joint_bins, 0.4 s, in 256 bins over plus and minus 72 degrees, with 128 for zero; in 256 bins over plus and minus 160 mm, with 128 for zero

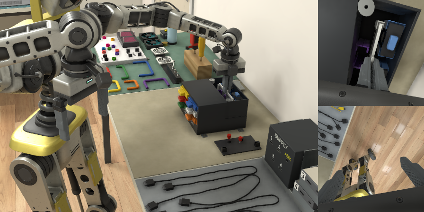R joints 11 115 16 118 -54 100 -131, 290 -349 413, 0 0 -100, -29 -96 0, 110. L joints 68 63 -76 75 -98 82 -45, 476 444 125, 0 0 -100, 83 55 0, 4. Torso joints 474. Base. Camera 691 -1079 931, -26 82 -50, 95 31 1

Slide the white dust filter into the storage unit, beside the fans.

128 128 128 128 128 128 128 255 128 128 128 128 128 127 128 33 128 128 128 128
